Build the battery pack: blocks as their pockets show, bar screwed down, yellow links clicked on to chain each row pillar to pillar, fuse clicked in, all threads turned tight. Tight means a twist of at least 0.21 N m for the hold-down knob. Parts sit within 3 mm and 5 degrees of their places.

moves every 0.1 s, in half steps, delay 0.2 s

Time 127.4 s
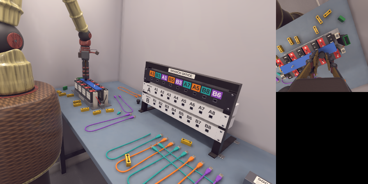C519 R415574532500600500483500599026e397428461

R500496500500614500500
R500496500502614501500
R500496500502614501500
R500496500502614501500
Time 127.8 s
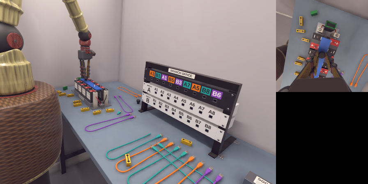C519 R415574532500600499559500580026e397428461

R501496503502616501500
R501496503502616501500
R501496503502614501500
R502496501500614500500
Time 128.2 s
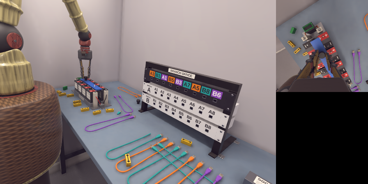C519 R414574532500600499599500513026e397428461

R503496502500614500500
R503496502503616499500
R503496502501616498500
R503496502501614498500
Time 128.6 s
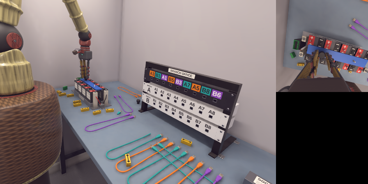C519 R414574532499600499578500437026e397429462

R504496500501614498500
R504496500501614498500
R504496500501614498500
R504496500501614498500
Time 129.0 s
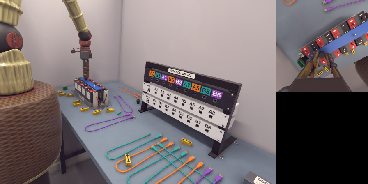C519 R414574532499600499508500400026e397428461

R505496498498614499500
R505496498498614499500
R504496497498614499500
R504496497500616500500
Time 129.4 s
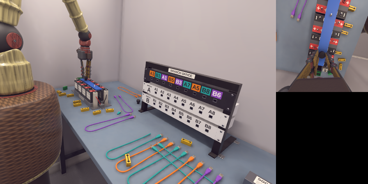C519 R414574532499600500434500425026e397428461

R504496497500592500500
R504496497500548500500
hold
R502496497
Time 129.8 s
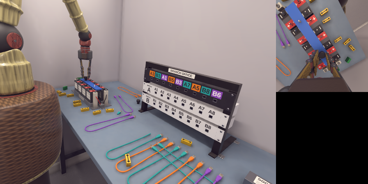C519 R414574532500600500400500491026e397428461

hold
R502496497500498500510
hold
hold
hold
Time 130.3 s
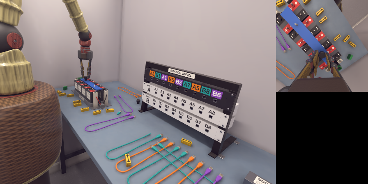C519 R414574532500600500400500498026e397428461

hold
hold
R499496497501476498500
R499496497501434498500
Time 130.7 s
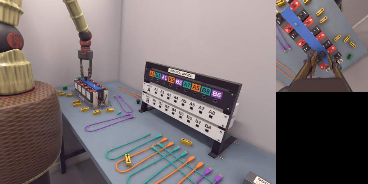C519 R415574532500600500400500497036e397428461

R499496497500400500500
R500498496500386500500
R502498497500386500500
R502496497500386500500
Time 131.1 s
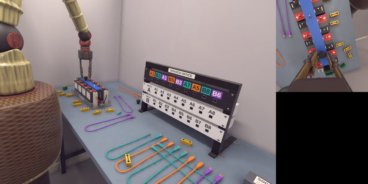C519 R414574532500600500413500450036e397428461

R501496498500386500500
R499496497500386500500
R499496497500386500500
R499496497502384501500
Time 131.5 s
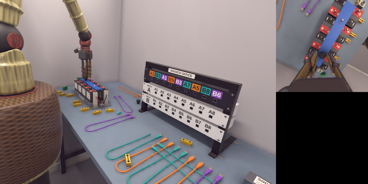C519 R415574532500600500476500403036e397428461

R500496496502384501500
R500498496500386500500
R502496497500386500500
R501496498500386500500
